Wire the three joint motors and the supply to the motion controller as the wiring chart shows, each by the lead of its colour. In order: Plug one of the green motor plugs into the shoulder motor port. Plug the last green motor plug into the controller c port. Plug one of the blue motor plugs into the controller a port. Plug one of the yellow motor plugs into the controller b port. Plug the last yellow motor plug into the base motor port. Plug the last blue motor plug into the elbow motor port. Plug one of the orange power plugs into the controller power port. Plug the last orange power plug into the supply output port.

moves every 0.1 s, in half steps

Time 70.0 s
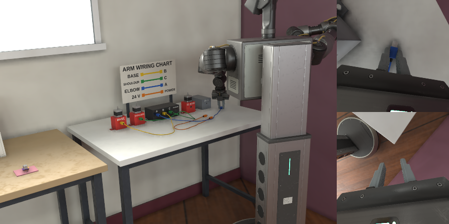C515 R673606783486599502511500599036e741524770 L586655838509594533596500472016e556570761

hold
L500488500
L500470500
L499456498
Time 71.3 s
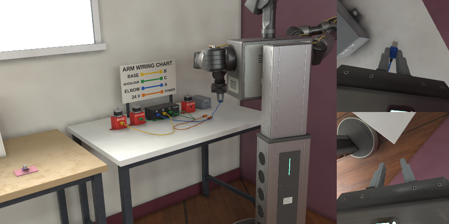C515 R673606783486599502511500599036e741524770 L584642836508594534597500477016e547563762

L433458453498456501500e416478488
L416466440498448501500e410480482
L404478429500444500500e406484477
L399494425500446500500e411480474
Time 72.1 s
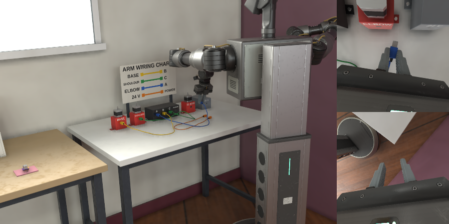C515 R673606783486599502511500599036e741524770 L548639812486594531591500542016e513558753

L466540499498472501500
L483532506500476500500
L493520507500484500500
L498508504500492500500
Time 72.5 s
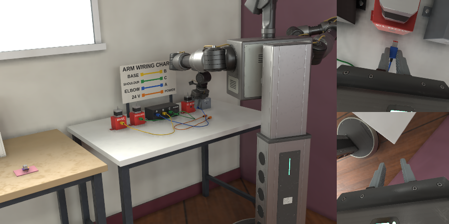C515 R673606784486599502511500599036e741524770 L543646812481594528582500557016e515563753

hold
hold
L493500500
L487500502
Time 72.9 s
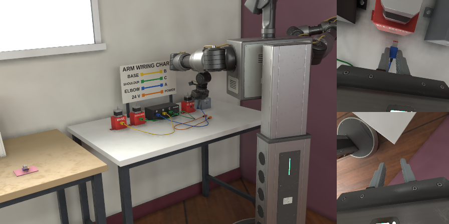C515 R673606783486599502511500599036e741524770 L542646812480594528582500558016e515563753

L483500504
L482500505501500502500
L482500509
L486498512
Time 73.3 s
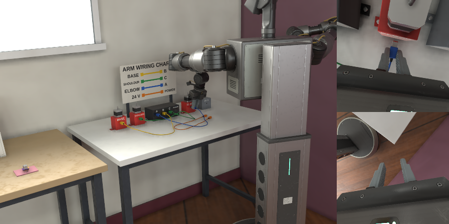C515 R673606783486599502511500599036e741524770 L538646814480594528582500558016e513563752

L488498515
L488500515
L488500518
L486500519
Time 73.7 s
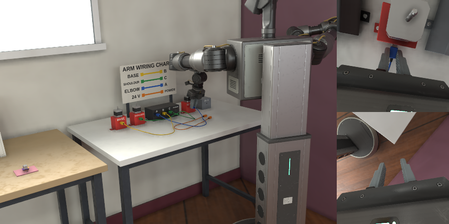C515 R673606783486599502511500599036e741524770 L536646816480594527582501557016e514563753

L486500519
L484500520503498501500
hold
L488500515
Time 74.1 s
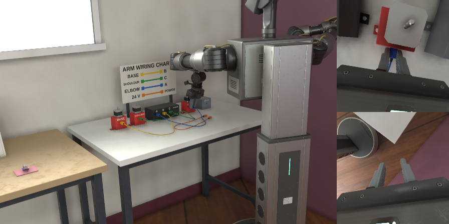C515 R673606783486599502511500599036e741524770 L536646817481595526582500558016e515563753

L494500506
L501500497
L501500494
hold
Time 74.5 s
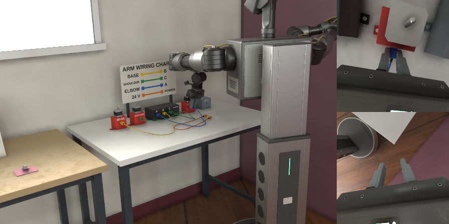C515 R673606784486599501511500599036e741524770 L536646817480594528581500558016e514563753

hold
L501500497
L500500500500500500515
hold
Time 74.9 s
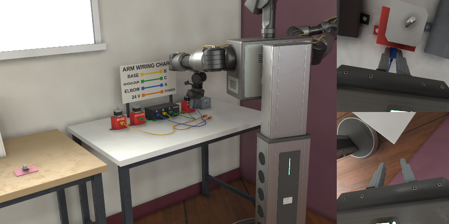C515 R673606783486599502511500599036e741524770 L536646817480594528582500558021e514563753

hold
hold
L500498500
L502488496500504500500
L506476491500510500500
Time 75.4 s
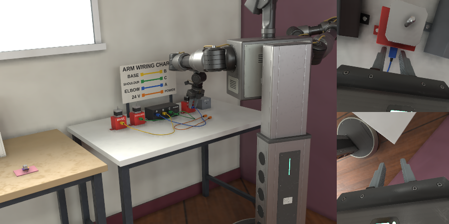C515 R673606783486599502511500599036e741524770 L536646817480594529582500557031e513563753

L512464482497518499500e482470495
L520458472497530499503
L529466464496548498500
L534484457493564497505
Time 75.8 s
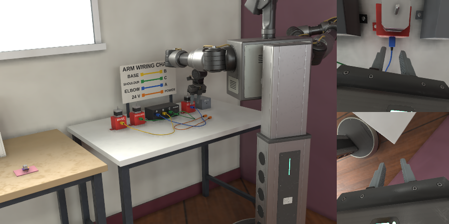C515 R673606783486599502511500599036e741524770 L540638812487594531593500537034e507557750

L538498449492578498500
L539504446490582499500e466496477
L539512443490586499500e474494481
L537518447491586501500
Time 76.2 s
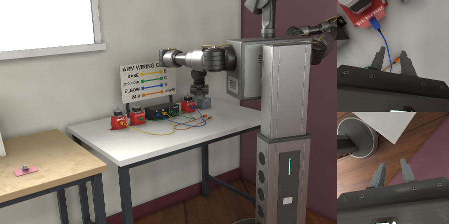C515 R673606783486599502511500599036e741524770 L548638800506596527597500478036e500556745

L529530457492582503500
L521536467492574503500
L514534477495556503500
L508524487497536502500
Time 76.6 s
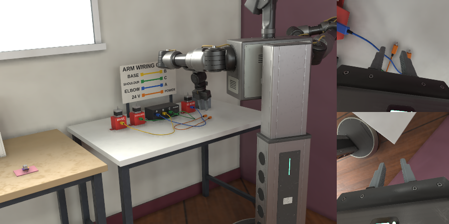C515 R673606783486599502511500599036e741524770 L553645793515598516573500431036e499558744

L504512495498516501500
hold
hold
L500500500500500500500
L500500500500500500487
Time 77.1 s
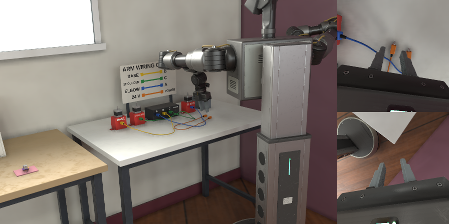C515 R673606783486599502511500599036e741524770 L554647792515598514567500426036e500559745

hold
L499504498
L501508497
L501510497
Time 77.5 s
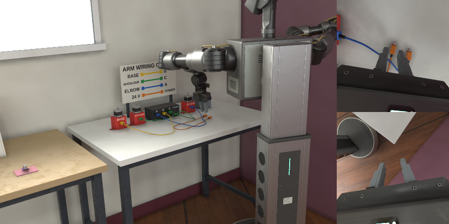C515 R673606783486599502511500599036e741524770 L554648792515598514567500426023e500560745

L501510497500498500500
L499512498
L500518500
L500522500
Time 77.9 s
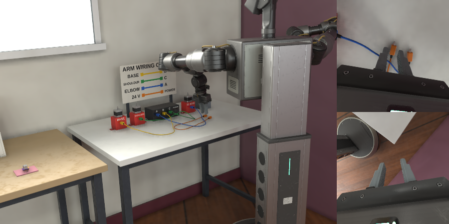C515 R673606783486599502511500599036e741524770 L554651792515598514568500427023e500562745

L502520499
L499518498
hold
L500502500
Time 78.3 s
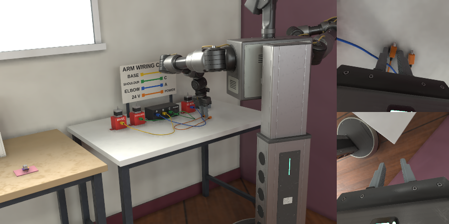C515 R673606783486599502511500599036e741524770 L554654792515598514568500427023e500564744

Le502490503
L500500500500500500477
hold
hold
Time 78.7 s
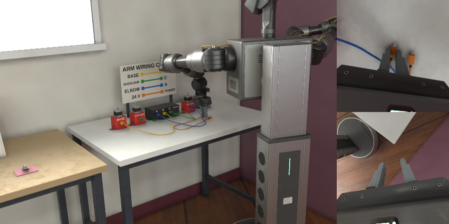C515 R673606783486599502511500599036e741524770 L554654792515598514568500427012e501563745

hold
L500488500
L500470500
L500456500
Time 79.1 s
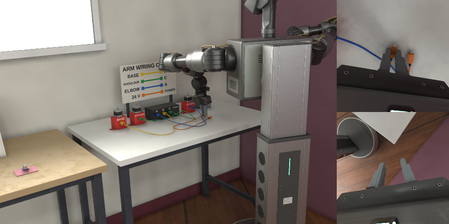C515 R673606783486599502511500599036e741524770 L554651792515598514568500427012e500561745

L500452500
L502464499
hold
L500498500
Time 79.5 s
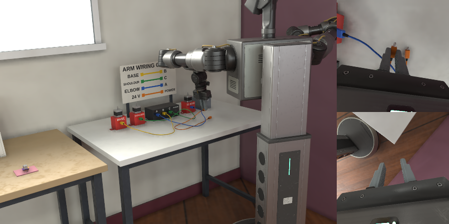C515 R673606783486599502511500599036e741524770 L554644792515598514568500427012e499557745

hold
hold
L509494506
L517486515500498500500
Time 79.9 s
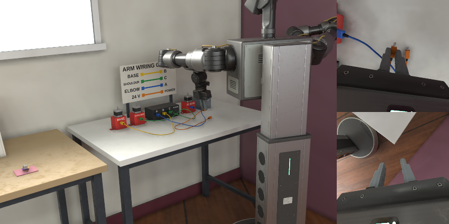C515 R673606783486599502511500599036e741524770 L554644792515598514568500427012e500557745

L525472524500496500500
L529460529500490500500
L512452526500476500500
L485456514500460500500
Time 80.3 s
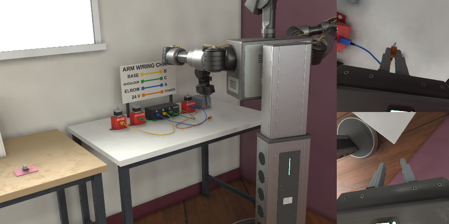C515 R673606784486599502511500599036e741524770 L559636798514598515575500433012e505553749

L451470498500442500500
L426486489500430500500e461492473
Re498496501 L408500484500420500500e458482468
L403508482500416500500e459482467
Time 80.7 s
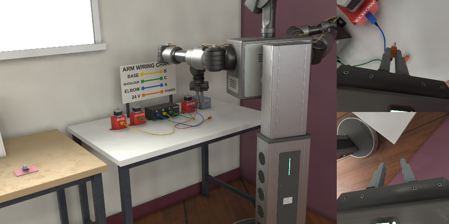C515 R673606783486599502511500599036e741524770 L545632796505598520597500477012e498549744

L403516480500416500500e462498467
L407518482500418500500
L417528487498428501500
L432534494498442501500
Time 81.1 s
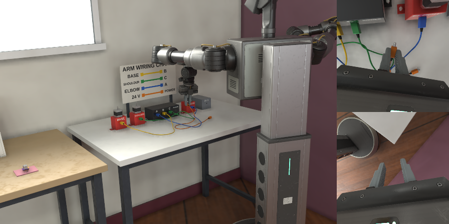C515 R673606783486599502511500599036e741524770 L525637793493598519594500535012e491551738

L450540504501458502500
L470538512501472502500
L486530512500484500500
L494520509500492500500
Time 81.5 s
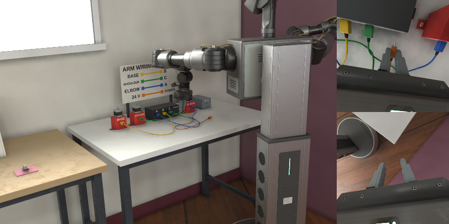C515 R673606783486599502511500599036e741524770 L518644795488598517582500557012e491556738

L497510502
hold
hold
hold
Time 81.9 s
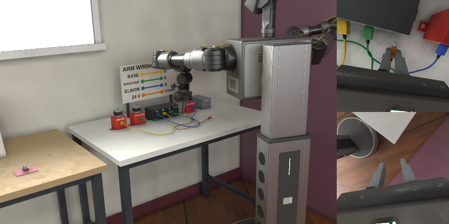C515 R673606783486599502511500599036e741524770 L517646795488598517582500558012e492557738

L494500502
L488500503
L483500504
L482500505
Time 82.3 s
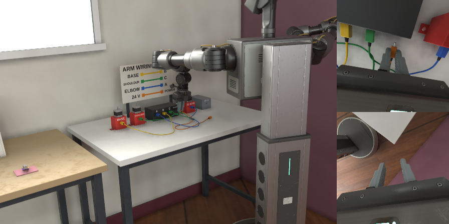C515 R673606783486599502511500599036e741524770 L515646795488598517582500558012e491557738

L484500508
L488500510
L490500511
L490498514
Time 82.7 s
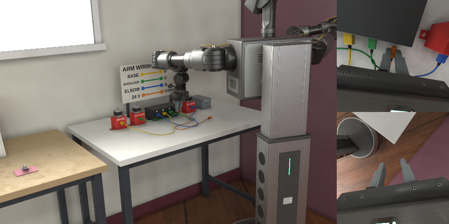C515 R673606783486599502511500599036e741524770 L512646798488598517582500558012e491557738

L488498515
L486500519
L485500521
L486500519
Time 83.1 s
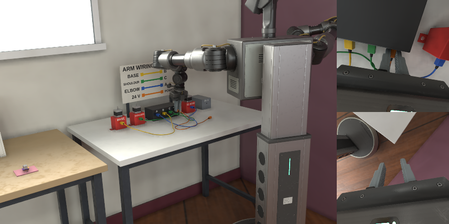C515 R673606783486599502511500599036e741524770 L511646799489598515582500557012e492557739

L488500518
L488500515
L494500506
L501500497e491494494
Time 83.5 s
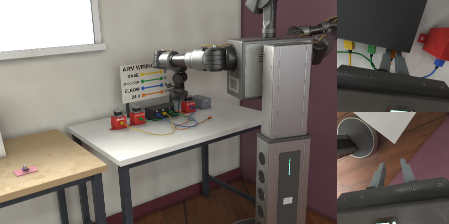C515 R673606783486599502511500599036e741524770 L511646799489598515582500557012e492558739

L502500496e495494496
L502500496e499498498
hold
hold
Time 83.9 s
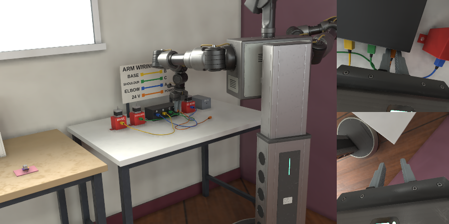C515 R673606784486599502511500599036e741523770 L511646799488598517582500558012e492557738

L502500499
L500500500500500500515
hold
hold
hold
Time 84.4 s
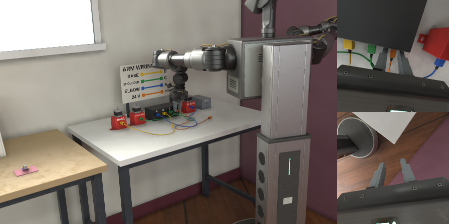C515 R673606783486599502511500599036e741524770 L511646799488598517582500558027e492557738

L500498500
L502488496
L508478490
L518464484500506500500
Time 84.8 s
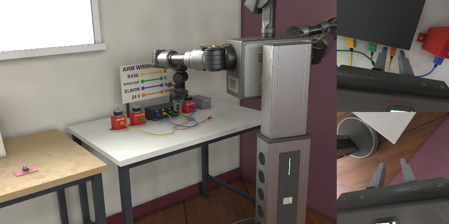C515 R673606783486599502511500599036e741524770 L511644799488598517582500558027e491556738

L532456476503516501505
L557462474507534503500
L580478469510552505507
L596490468513566506500e496492498
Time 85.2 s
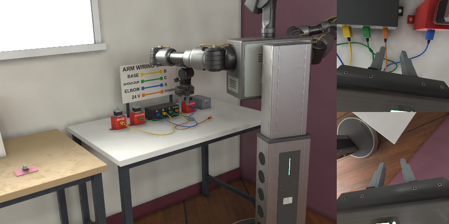C515 R673606783486599502511500599036e741524770 L523636793490596525593500537036e489552736

L610498467517576503500
L614506466517580501500
L611514466518580498500
L599528469516574495500
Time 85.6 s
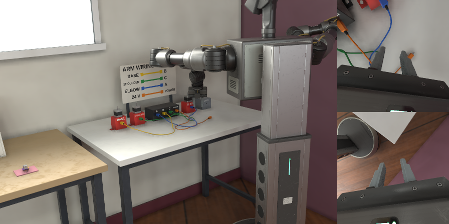C515 R673606783486599502511500599036e741524770 L546637786507592538598501480036e488555735

L584540471514568493500e492550484
L559540481510552493500
L535532487507534496500
L516518495503516498500
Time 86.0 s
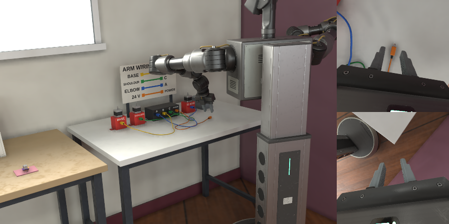C515 R673606783486599502511500599036e741524770 L560645781526589539583500444036e487564733

hold
hold
hold
hold
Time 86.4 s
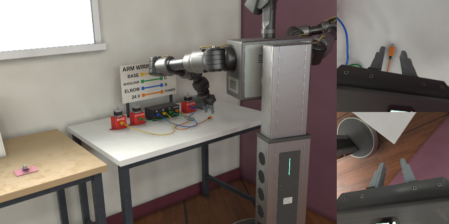C515 R673606783486599502511500599036e741524770 L561646781527588538582500442036e487565732

L498510501500498500500
L499522503500496500500
L501532502
L500536500500498500500
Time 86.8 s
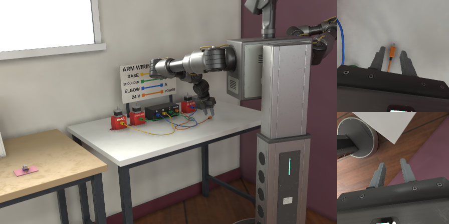C515 R673606783486599502511500599036e741524770 L561651781526588539583500444036e488568732

L500528500
L500518500
L500508500
hold
